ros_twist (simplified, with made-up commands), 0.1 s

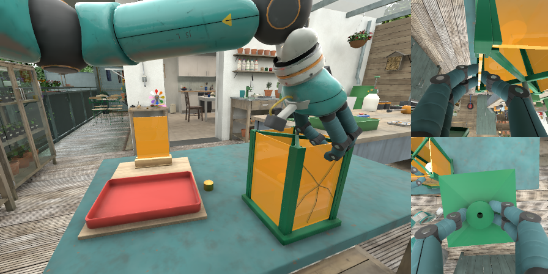R 628 -218 328, 22 25 -94, 75 -66 0, 31, tips 0 -25 145, 12 22 146, -12 24 147. L 548 -4 176, 44 -39 -81, 67 74 1, 0, tips 0 8 145, 12 -7 146, -12 -7 147. Base. Head 29 16. Camera 190 45 279, 84 46 -28, 48 -88 0

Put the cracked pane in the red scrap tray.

right_twist: {linear: {x: 0.000, y: 0.000, z: 0.000}, angular: {x: 0.00, y: 0.00, z: 0.00}}
right_gripper: {position: 0.016}
right_thumb: {thumb_x: 0.000, thumb_y: 0.000, thumb_z: 0.000}
right_index: {index_x: 0.000, index_y: 0.000, index_z: 0.000}
right_middle: {middle_x: 0.000, middle_y: 0.000, middle_z: 0.000}
left_twist: {linear: {x: 0.000, y: -0.001, z: 0.077}, angular: {x: 0.00, y: 0.00, z: 0.00}}
left_gripper: {position: 0.000}
left_thumb: {thumb_x: 0.000, thumb_y: 0.000, thumb_z: 0.000}
left_index: {index_x: 0.000, index_y: 0.000, index_z: 0.000}
left_middle: {middle_x: 0.000, middle_y: 0.000, middle_z: 0.000}
cmd_vel: {linear: {x: 0.000, y: 0.000}, angular: {z: 0.00}}
head: {pan: 0.00, tilt: 0.00}
